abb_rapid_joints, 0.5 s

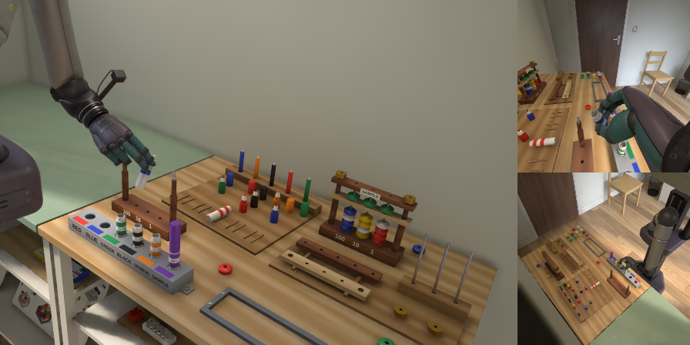R joints -32 46 1 116 123 -70 25, 422 6 198, 46 -42 -79, -43 -88 22, 16, tips 14 31 124, 24 62 125, 6 61 125, -10 44 56, -22 42 51. Torso joints 762. Base. Camera -161 -701 616, 75 51 -42, 60 -79 11
MoveAbsJ [-31.7,45.9,1.0,116.0,122.6,-69.6,24.9], vmax, fine, tool0;
g_MoveTo 15.5;
Set_thumb [14.4,30.5,124.0];
Set_index [24.2,61.5,125.3];
Set_middle [6.2,60.6,125.1];
Set_ring [-10.1,43.6,55.5];
Set_little [-21.9,41.7,50.7];
Set_torso [762.0];
Set_base [0.0,0.0,0.0];

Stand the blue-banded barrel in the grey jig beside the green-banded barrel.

MoveAbsJ [-52.8,67.1,0.6,113.3,123.8,-69.0,67.6], vmax, fine, tool0;
g_MoveTo 0.6;
Set_thumb [16.9,47.5,118.9];
Set_index [22.2,52.9,121.9];
Set_middle [5.6,52.8,122.0];
Set_ring [-10.2,43.9,55.1];
Set_little [-21.5,41.7,50.8];
Set_base [-0.2,0.0,0.0];
